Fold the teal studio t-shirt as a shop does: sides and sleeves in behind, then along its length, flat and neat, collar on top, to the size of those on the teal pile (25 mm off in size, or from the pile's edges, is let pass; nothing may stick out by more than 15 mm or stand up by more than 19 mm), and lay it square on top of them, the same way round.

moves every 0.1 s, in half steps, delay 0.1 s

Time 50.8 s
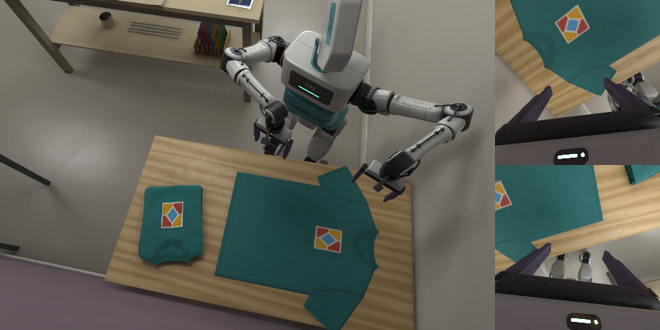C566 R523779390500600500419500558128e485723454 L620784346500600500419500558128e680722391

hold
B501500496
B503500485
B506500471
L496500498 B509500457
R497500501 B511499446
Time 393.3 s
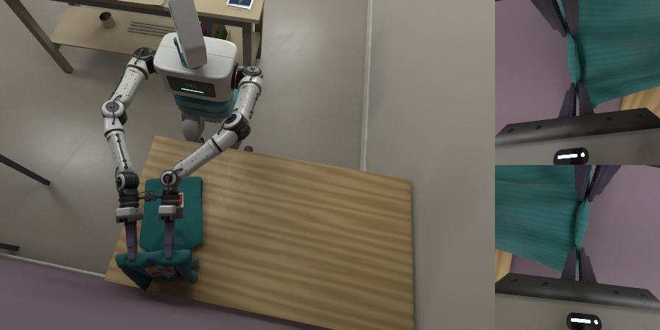C566 R399768279510528404501404472007e368750415 L430768281500528404499596528007e489736390

R500500500
hold
hold
hold
hold
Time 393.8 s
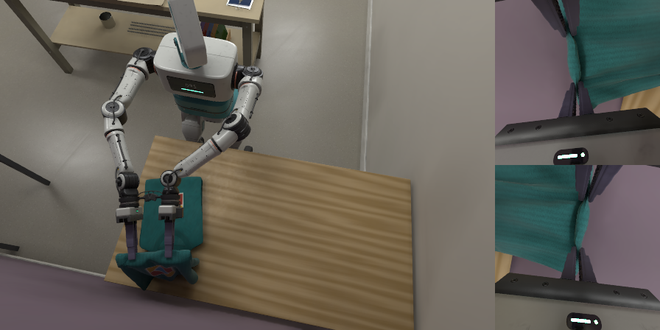C566 R399768279510528404501404472007e368750415 L430768281500528404499596528007e489736390

hold
hold
hold
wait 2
R499500508 L500500509
R499500517 L498500519
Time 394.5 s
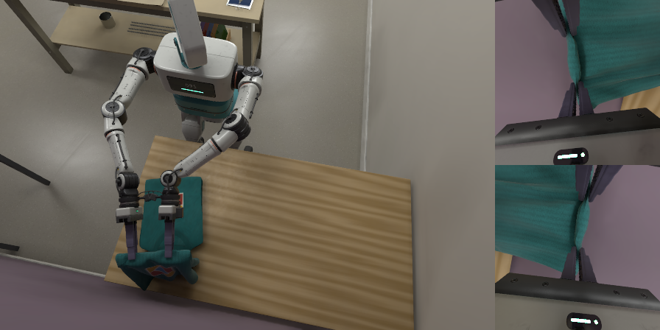C566 R399768279510528404501404472007e368750415 L430768281500528404499596528007e489736390

R499498523 L499498523
R500498526 L500500524
R499500528 L500500526e507482505
R500502530 L498500530500500500500
R499502532502500501500 L498502534
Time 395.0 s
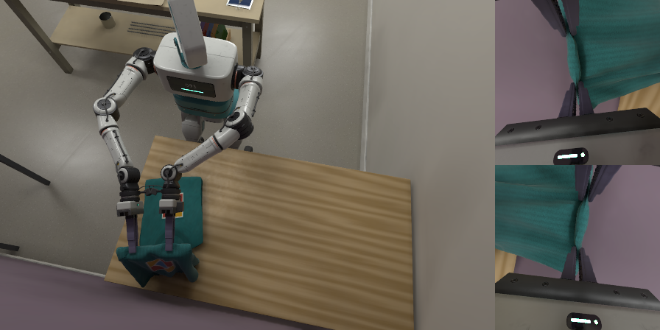C566 R399768285510528404501404472007e359749417 L430768287500528404499596528007e491733391

R498504534 L498504534502500501500
R497504536 L500504535
R497506538503500499500 L497506538
R499508539 L498508540503500499500
R500510541503498499500e467494521 L500510541
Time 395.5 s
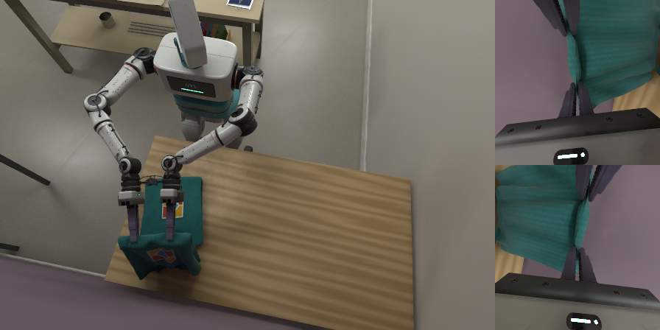C566 R398770295510529405501404471007e350749422 L429770297500529404498596529007e495729392

R499516543 L500514541502500501500
R497518542504500502500 L496518544502500501500e500488504
R499522543 L496520544503500499500
R498524545504500500500 L498522545504500500500
R498528545 L498528545
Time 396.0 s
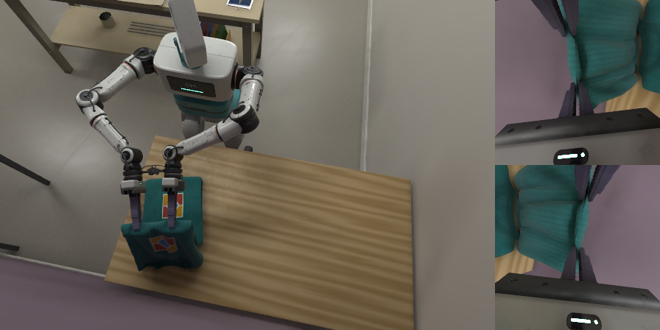C566 R398774307510532406502405468007e341749427 L429774309499531405499595531007e496726393

R498528545502500501500 L496528544503498499500
R498530545502500501500 L496532544503498499500
R497532542504500500500 L498534545504500502500
R497536542 L499536543e493502501
R499536543504500502500 L499534543503500499500
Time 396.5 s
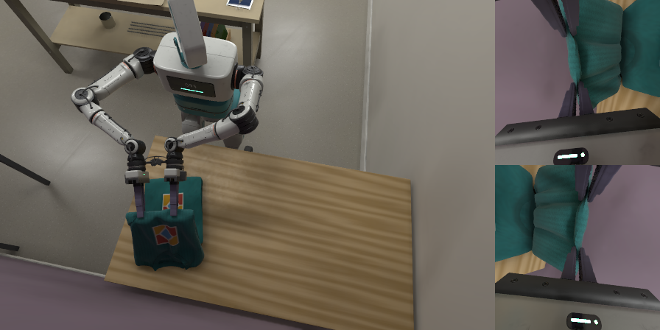C566 R397782319510535407502406465007e334753432 L428782321500534406498594534007e496727393

R496538544504500500500 L496536544503500499500
R497538542e481512518 L497538542504500500500
R500540541502500501500 L497540542
R500538541504500502500 L497540542503500499500
R497540542504500500500 L500538541503498499500
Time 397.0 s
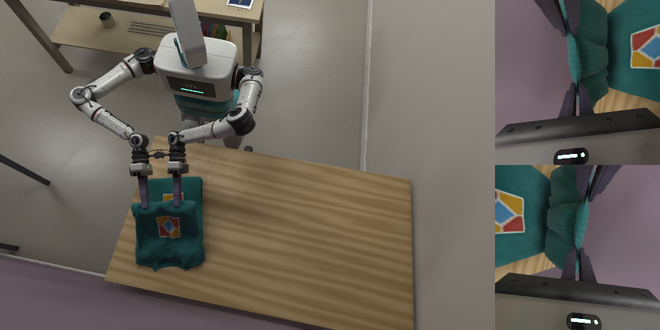C566 R396793331510537408502407463007e329757437 L427793333499537407498593537007e492730392

R498540540504500500500 L498538540504498502500
R499540539 L498540540504500502500e479514498
R499538539502500501500 L499540539503500499500
R497538538504500500500 L499540539503500499500
R497540538 L497540538504500500500
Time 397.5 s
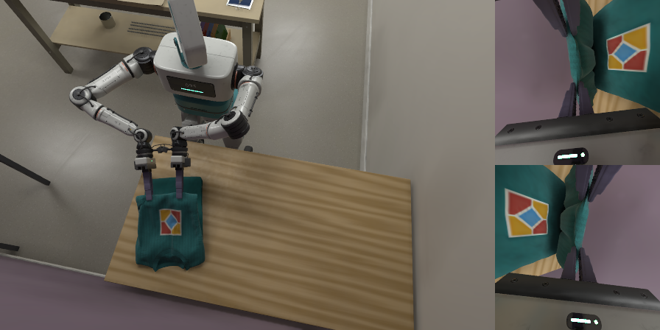C566 R396803343510540409502408460007e325763441 L427804344500540408498592540007e487734391

R499538537502500501500 L498538534
R498538534504500502500 L498536534504500500500
R499538532504500500500 L498536534
R500536530504500500500 L499536532504500502500
R498536530 L498536530e480520502
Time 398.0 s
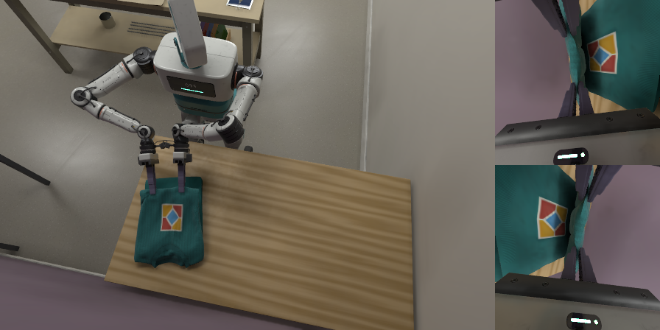C566 R395814353510543410502410457007e322768445 L426814354500543410498590543007e482741391

R498534530502500501500e496512509 L499534528503500499500
R499532528504500500500 L499530528503500499500
R500528526 L499528528504500500500
R498528525 L499528528504500500500
R498526525504500502500 L500526526
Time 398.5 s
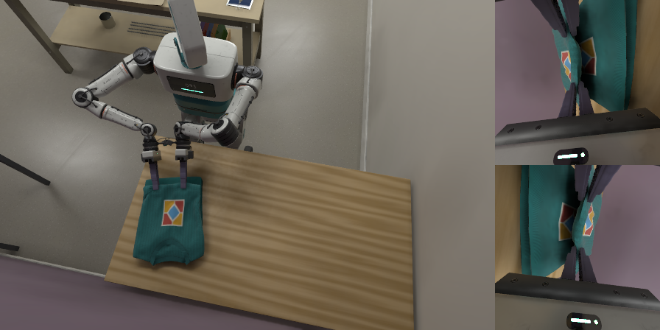C566 R395823361510546412502411454007e321772448 L426823362500545411498589545007e477747391

R500522526 L498522525502500501500
R500516526 L498516525
R499514523 L499514523
R499510523 L499510523
R499508522 L499508522
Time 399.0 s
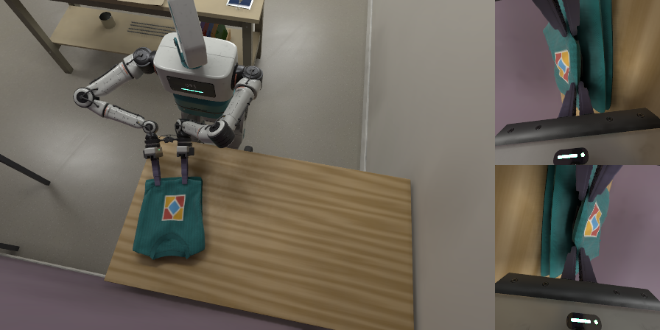C566 R394829367510547412503412453007e320776451 L425829369499547411497588547007e473752392

R498506519 L498506519
R500504511 L500504511
hold
L500500500
hold
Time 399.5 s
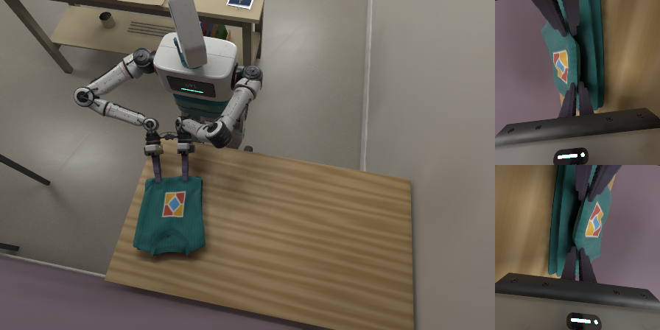C566 R394830371510547412503412453007e319777453 L425830373500547411497588547007e471754393

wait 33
R497502503 L497502503
R494502504 L494502504
R493502506 L493502506
R494502504501500498513 L494502504500500500513
R496496500 L496496500
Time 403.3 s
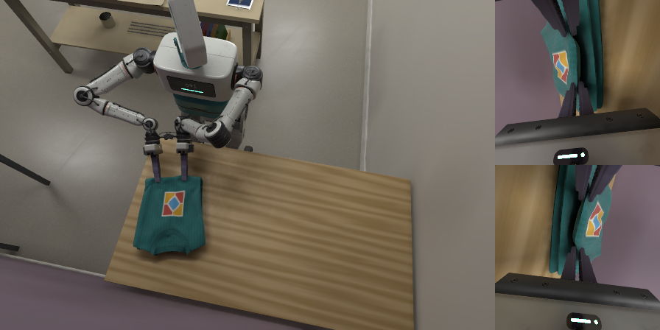C566 R393831372510547412503412453007e319777455 L424831374500546411497589546007e470755393

R498490495500500500527 L497488497500500500527e503482499
R501486494 L501486494
R501486494500500500520 L501486494500500500506
R501488498502500501500 L501488498503500499500
R499492506504500502500 L500494504504500500500
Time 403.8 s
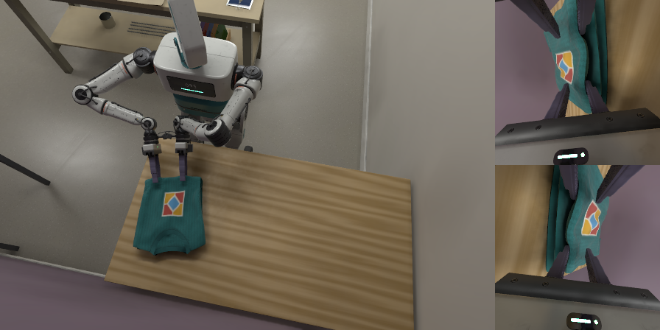C566 R393828371510547412502412453039e318775455 L423828373500547411497588547040e470752393

R500496520506500501500e497486501 L499498517506500501500
R498500530509500500500e492484508 L500500530508500501500
R497502538511500500500 L499500539511500500500
R498498540513500501500 L497498542513500499500
R497488536515500500500 L497488536515500500500
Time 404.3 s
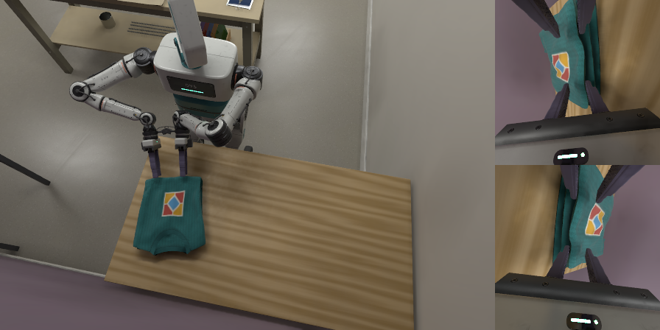C566 R392827378510554417503416446039e317772457 L423827380499554416497584554040e471752393

R497476527517500501500 L499478528517500501500e518478495
R502472512514500502500 L502472512514500502500e518458499
R504472500513500501500 L503472499511500500500e516450503
R505470493511500500500 L503470493511500500500e527458499
R503468488511500500500 L504468491513500501500
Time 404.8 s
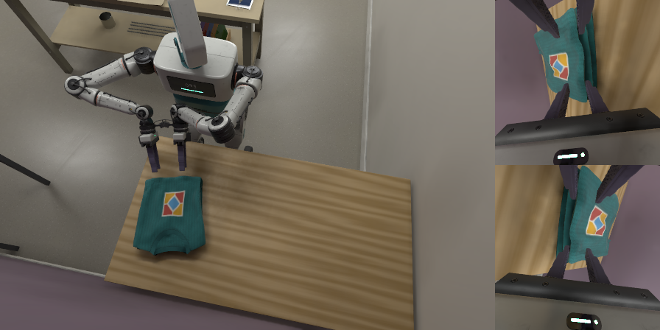C566 R392821383510564424504423436039e316764457 L423821384499564423497577564040e475744393

R505468485513500501500 L504468486513500501500
R505468483513502501503 L505468483513500501503
R504470480511500500500 L505470478511500500500
R504472476509500500506 L505472474506500501506
R504472467506500501500 L504472467504500500500
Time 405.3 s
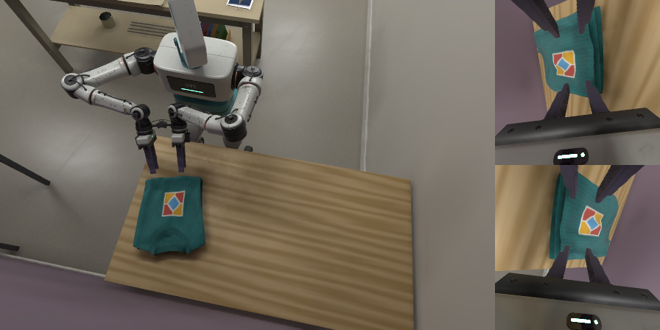C566 R394812378509573432504431427039e318755452 L425812380498573432496568573040e486737391

R502472460506500501508 L505472459504500500508
R503472453504500500500 L505472452506500501500
R501472448504500500503e522476475 L503472447506500501503
R501474442506500501500 L503474443506500501500
R501474437506500501504 L505476439506500501503
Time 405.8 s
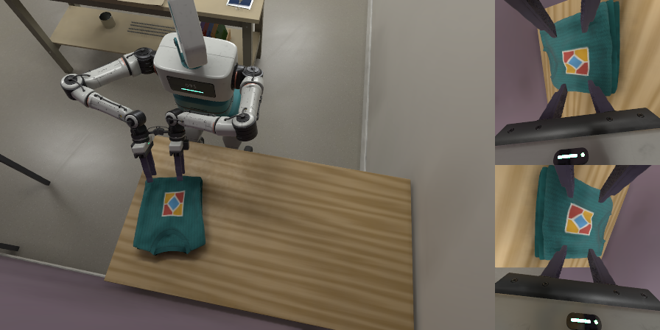C566 R394804365509577437504436423052e322749446 L426804367498577436496564577052e496735390

R499478436506500501500 L504478436506500501500e524496500
R498482434506500501503 L502482435506500501504e520496500
R500486435506500501500 L505486434506500501500
R499490436504500500505 L505492434506500501505
R500496439503500499500 L503496438
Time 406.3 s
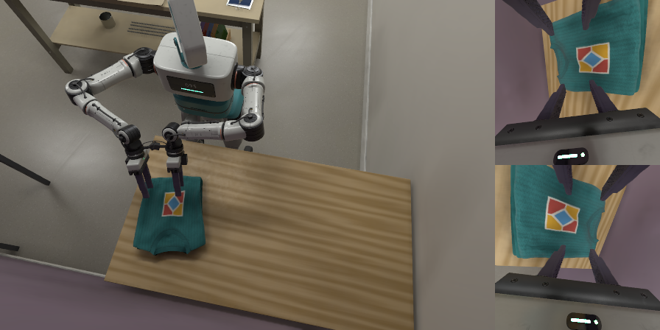C566 R394799349509581442504441419059e331746436 L427799351498581441496559581059e503734389

R500500439502500501506 L504498441502500501506
R502500440 L506498441
R501500442498500499505 L506500441499500502505
R501500444498502499500 L505500443
R500498445498502499505e537500475 L503500447498500499504e489504500
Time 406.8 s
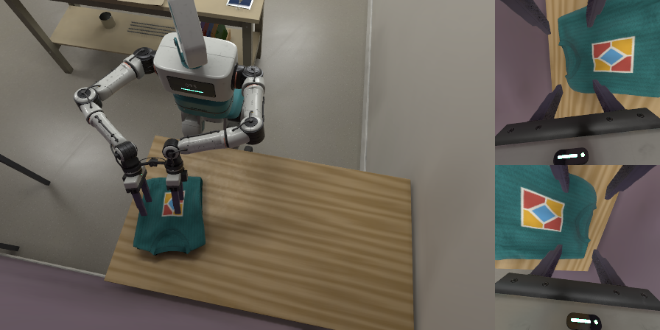C566 R395799331509582444504443418075e340747428 L428799332498582443496557582075e503738388

R501498448e536500477 L503500449
R500498450499500502504e537506479 L503498449498500499505
R501500452499500502500e540506478 L505500452
R502502455500500500504 L504500456499500502503
R500500459 L502500460
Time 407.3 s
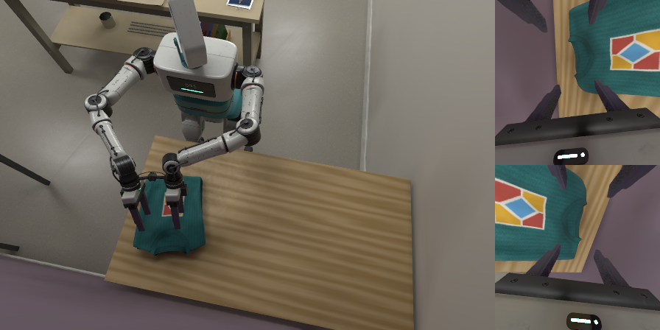C566 R395799316508582444504443418088e352748421 L430799318498582443496557582087e499740388

R501500463 L503500464500500500503
R501500468 L503500468
R501500472 L501498472
R501498483 L501500483
R501498494497500501503 L501500494
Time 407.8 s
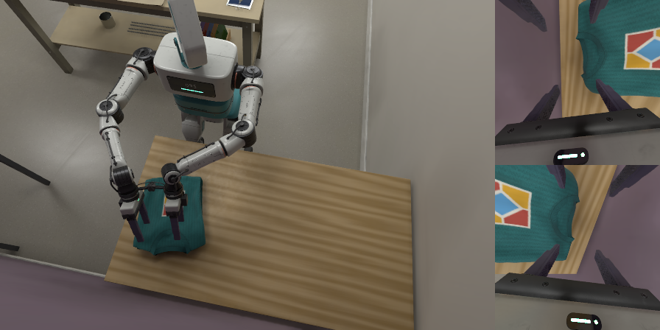C566 R395799307509582444504444418088e363750416 L430799309498582443496557582090e495743388

hold
hold
R498500499
hold
hold
R492500499500500500495 L508500501498500499496
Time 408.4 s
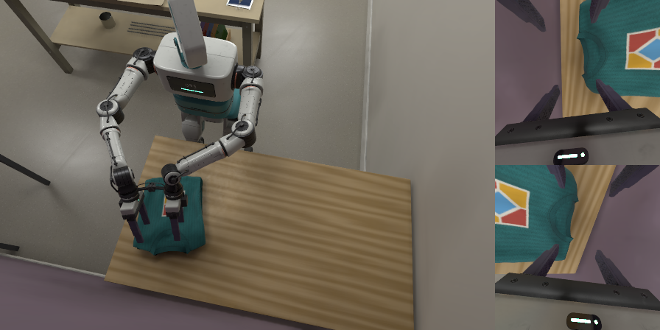C566 R395799307508582443505443418091e363750416 L430799309498582443496557582090e495743387

R483502499498500499488 L517502501498500499489
R473504497 L527504499
R467504496497502501478 L533504499498500499479
R460506496495502502500 L541506500496498498500
R456510496495502502486 L546510500496498498482
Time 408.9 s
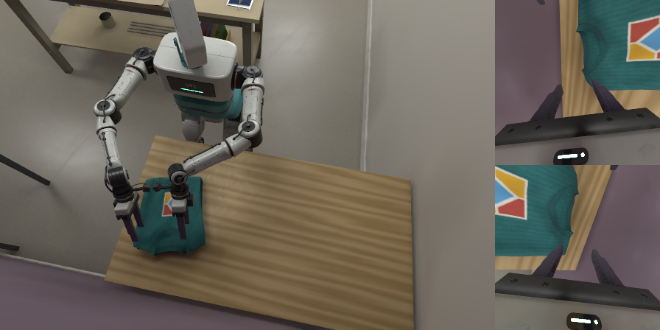C566 R389799306508581441504441419069e360751417 L437799309499581441496559581069e501743387

R451514496495502502500 L548514501496498498500e545498502
R451518496493500501486 L552518501496498498486e546494505
R450520494493500501500 L550520500494498498500e544502504
R454522495493502501485 L546524500494498498485
R459528495493502501500 L541530500495498496500
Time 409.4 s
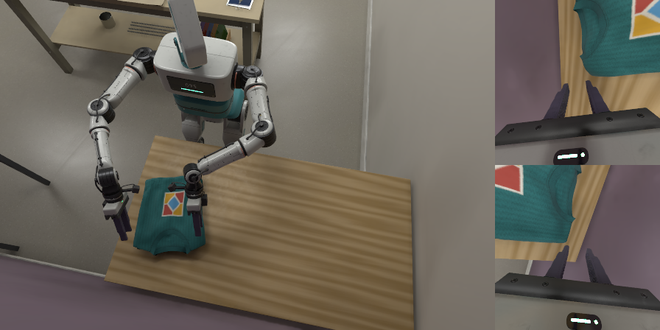C566 R375804305506577436504436423032e352755420 L450804309501578437496563578031e514743388

R465530496493502501491e477514514 L535530500495498496491
R475532498493502501500e480514511 L524532500494498498500
R485534500493502501495e483516508 L517536501496500500496
R489542500e491518505 L513542501496500498500
R490542498498500499497 L509542500496500500496
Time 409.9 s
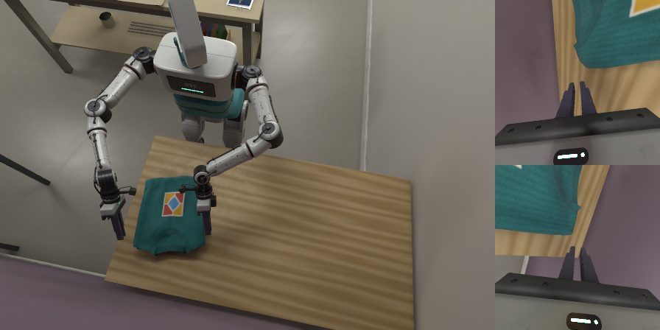C566 R368812305504573432504432427013e346759423 L457812309503575434496566575013e520747388

R492544499498500499500 L506546502496500500500e502520496
R493546501497500501500 L506546501496500500500e495514496
R496546500 L502546501496500498500e494518498
R496544500 L502544501498500499500
R498536499498500499500 L503538499497500501500
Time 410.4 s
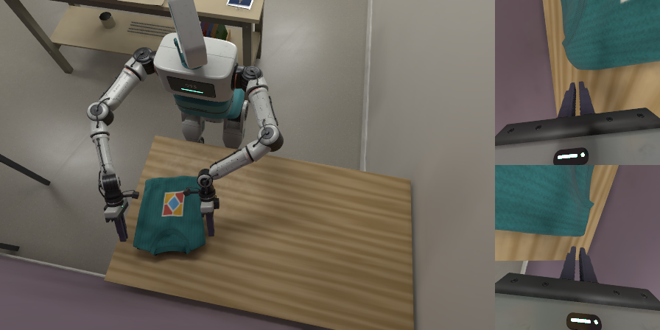C566 R366826304504572430504430428009e345765423 L459826309504572431496569572009e521753388

R500530500498500499497 L503532499497500501503
R500526500 L502526501498500499503
R500518500 L500518500498500499503
R500510500 L500510500500500500495
L500502500500500500500
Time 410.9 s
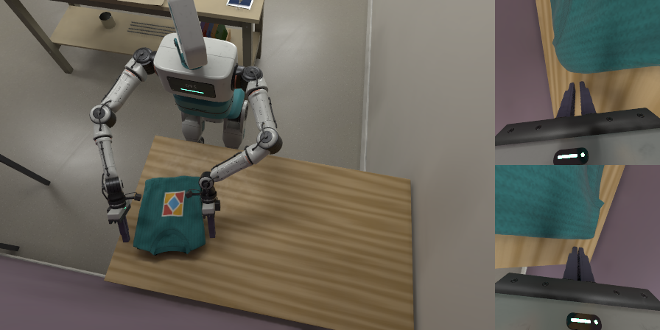C566 R366833304504571430504430429003e346770423 L460833309504571429496571571012e520758387

L500500500
hold
hold
hold
R509500500 L494500499
R517500501 L485502500
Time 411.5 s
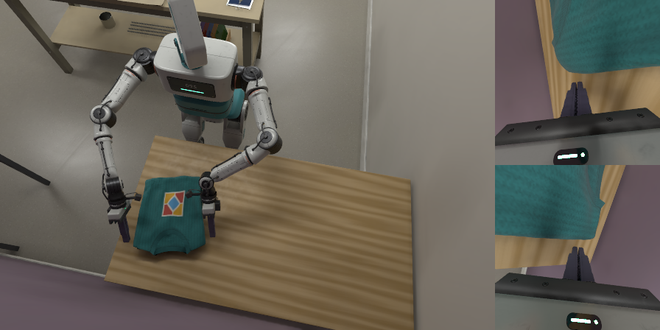C566 R366833304504571430504430429003e346770423 L460833309504571429496571571002e520758387

R522500501 L478502499
R522500501 L475500498
R523500501 L477496499
R523500501 L478494499
R521498502 L478494499
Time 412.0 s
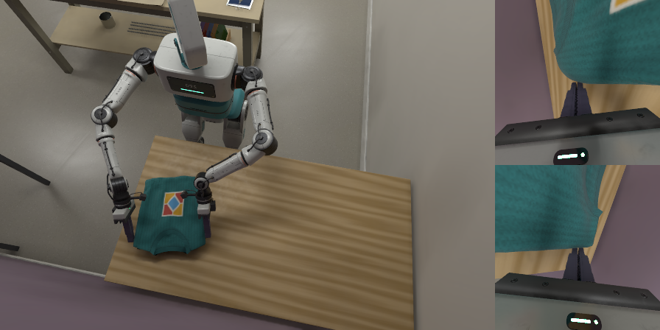C566 R371833304504571430504430429003e348770422 L454833309504571429496571571002e515759386

R519498502 L478498499
R519500502 L478498499
R519500502 L483498499
R517498501 L485500500
R515500500 L487500499e486498498
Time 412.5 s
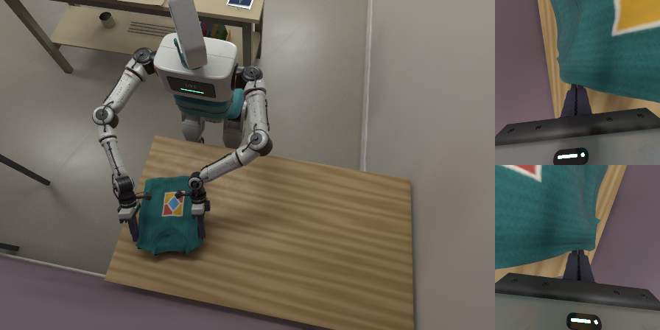C566 R377833305504571430504430429003e349770422 L448832309504571429496571571002e510759386

R509500500 L490500498e489496500
R504500500 Le496498500
R497502501 L502502501
R494500499 L506498501
R483498499 L517498501
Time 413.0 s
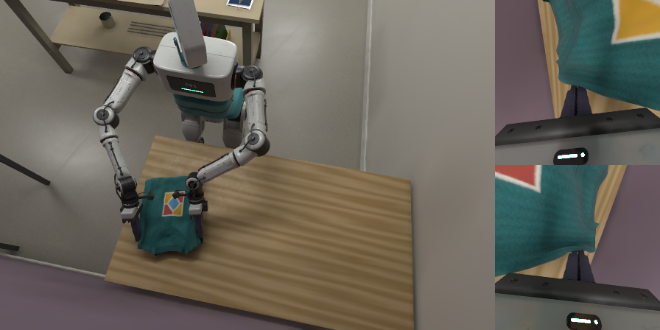C566 R379833305504571430504430429003e350769421 L447833308504571429496571571002e508759385

R475498498 L523496501
R470494498 L528494501
R470488500 L530488502
R472474499 L530476502
R478466499500500500505 L523466501500500500505
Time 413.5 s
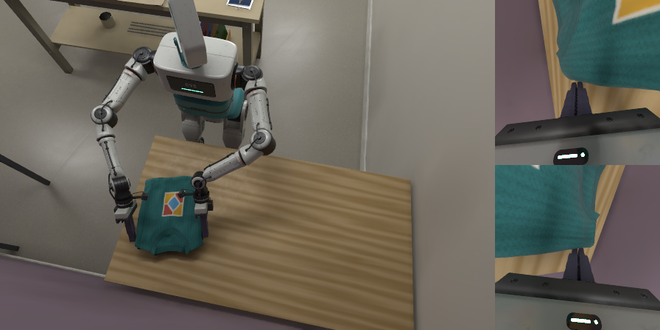C566 R373832305504571430504430429003e348769422 L452831309504571429496571571002e515757386

R489468500 L513468501
R498474499502500501506 L504476500503500499507e506482502
R500474500 L498474499e499480502
R502470501503500499505 L496472500504500500509e499482502
R504468502504500500500 L495468502e499484502
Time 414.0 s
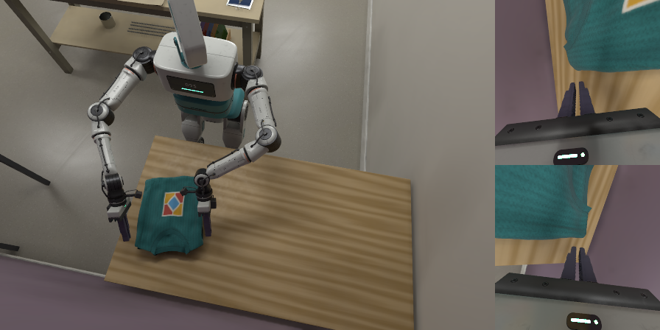C566 R369823304504572430504430428007e346765423 L456823309504571430496570571009e519752387

R506464502504500502504 L495464502504500500504e497478503
R509464504504500500500 L492464503504500500500
R509462504504500500510e503474497 L489462504504500500510
R511466505504500500500e508472497 L488466503506500502500
R514470504506500501518 L487470501506500502518
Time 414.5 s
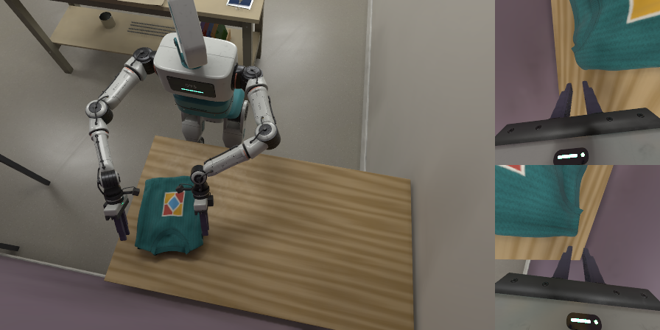C566 R371813305504574433504433426026e347760422 L454813310504574433497567574027e517747388

R518474503507498499500 L482472501506500501500
R524472504505498498517 L475470502504502502517
R529474504505498498500 L469474502504502502500
R534474502505498498516 L468476499506500502516
R539478501505498498500 L462478497506502502500
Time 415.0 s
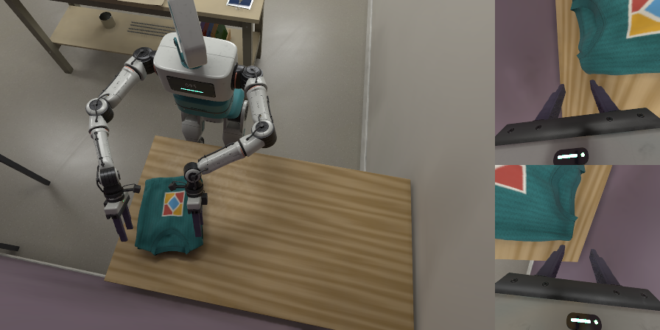C566 R377805307506578437504437422062e351755420 L448805310502578437496563577062e513744387

R539482501504500500514 L460480496506502502514
R541484500504500500500 L460484498
R539486500505498498511 L460488498504502502511
R539490501 L462492497503502503500
R534494502503500499507 L467492496501500503507
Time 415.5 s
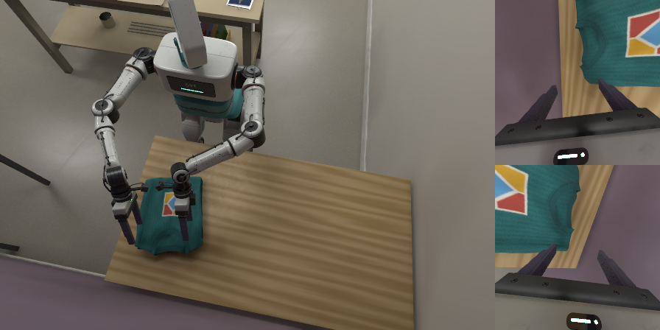C566 R388800307507581441504441419103e359752417 L437800310499581441496559581103e503743387

R530496502503500499500 L470494498502500501500
R524496500 L475496498502502501500
R513498499 L486500498
R504498500
hold
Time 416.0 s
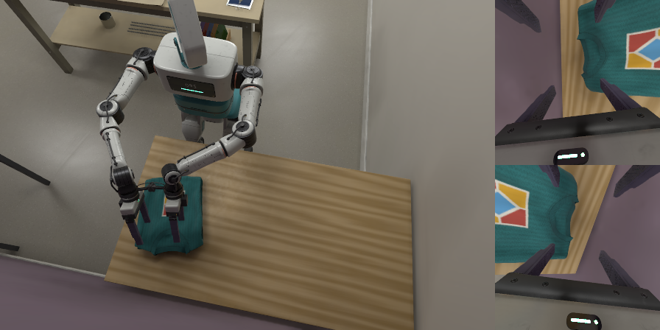C566 R395799307508582443504442418110e363751416 L430799309498582442496557582110e495744387

hold
hold
hold
R499502506497500501495 L499500506497500501495
R500504515494500499488e463494515 L500502515494500499488e513488501
R499506523489500500500 L499506523489500500500
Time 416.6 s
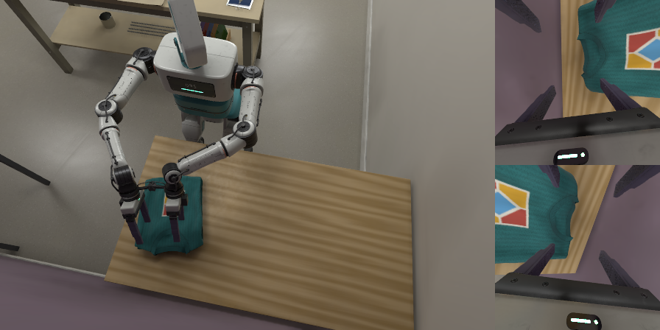C566 R395799308508581441504441419110e362751416 L430799310498581441496559581110e496744387

R496506529487500499484 L497506532487500499488
R498508534486498498500 L498508534486500498500
R499510539483498499488 L499510539483500499488
R498512545483500499500 L499510543481500498500
R498512549481500498487 L499510548481500498487
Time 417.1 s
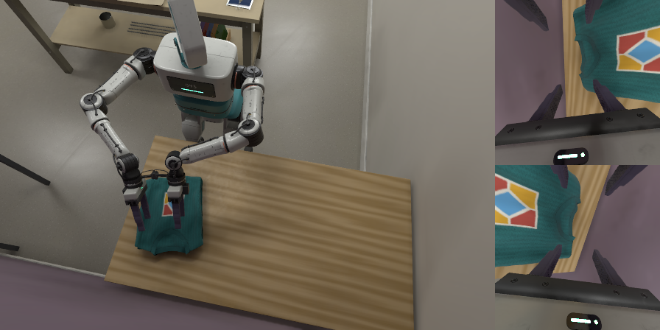C566 R394801317509571430504430429076e345751424 L430801319498571430496570571076e502741388

R497512551479500498500 L497510551478500499500
R498514554478500499486 L497512553477498499487
R500512555477500499500 L496512555477498499500e478498501
R498512556477498499487 L498512556477500499487
R498510556477498499500 L498510556477500499500
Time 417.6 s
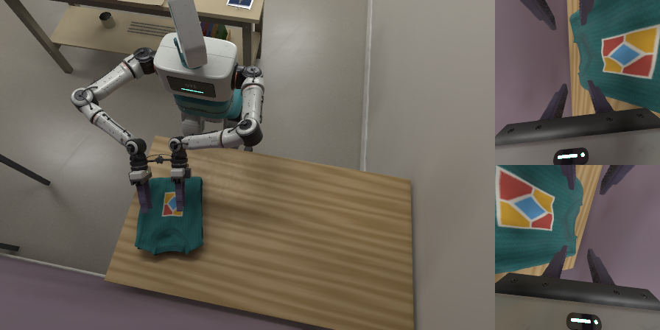C566 R394804332510555417503416445039e331757435 L429804334499554416497584554040e500741388

R498510554477500499488 L496512555477500499488
R497510551477500499500 L497512553479498498500
R496508549478500499490e478538536 L498512549479498498490
R497508547478500499500e484534532 L498508545481500498500
R499508543480500500494 L499508543483500499494
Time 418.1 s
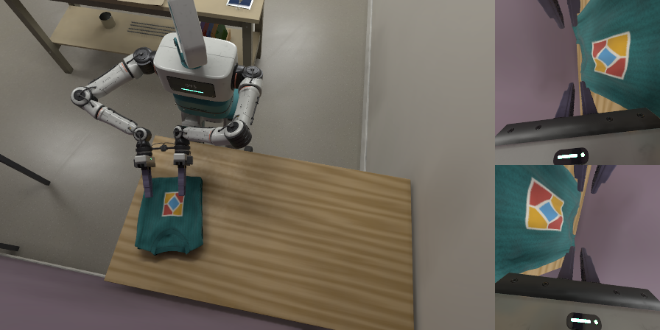C566 R393807347510535407502406465014e322769446 L428807349500535406498594535015e490745388

R499506537485500500500 L499506539483500499500
R497504532487500499500 L499506532486500498500
R498504525489500500500 L498504525490498498500e468512508
R500504520491500500500 L498504521494498499500e475508507
R500502511 L500502511496500500500
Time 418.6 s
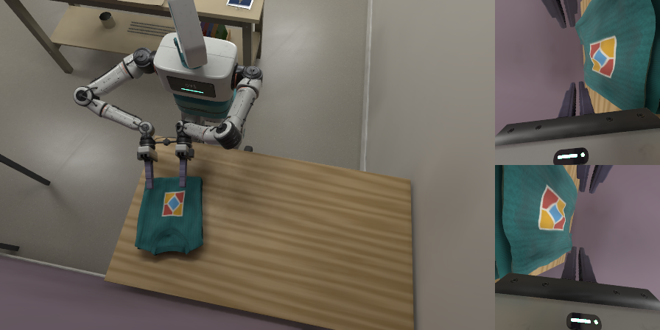C566 R393808356511522403501403478007e319777453 L427808358500522402499598522008e480750390

R499502502498500499503 L501502503498500499503
R501500498498500499503 L500500500500500500503
R500500500500500500503 L500500500500500500503
R500500500 L500500500500500500503
R498500499500500500497 L500500500500500500495
